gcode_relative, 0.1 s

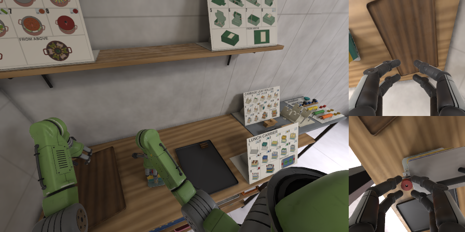R 468 -35 1029, 0 0 -100, 92 -38 0, 18, tips 19 -17 147, 18 17 146, -18 16 146, -18 -17 147. L 592 291 1110, 17 3 -99, 16 99 6, 27, tips 18 21 147, 18 -21 147, -18 -22 147, -18 22 147. Base. Camera 114 -26 1687, 72 -25 -64, -32 -95 0

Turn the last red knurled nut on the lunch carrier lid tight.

T1 G91 G1 X0.1 Y-0.4 Z2.3 A0.0 B0.0 C8.7 S23.0
T2 G91 G1 X0.0 Y0.0 Z0.0 A0.0 B0.0 C0.0 S27.1
